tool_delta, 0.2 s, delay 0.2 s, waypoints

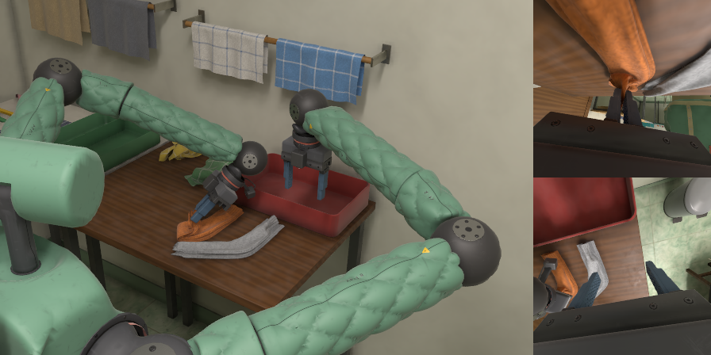R 103 732 1277, 0 100 0, 83 0 -56, 80. L -170 852 1336, -67 71 -20, 29 0 -96, 7. Camera 903, 1 48 88, 100 -2 0

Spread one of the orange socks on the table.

R500499499500500500500 L514499504498491498499
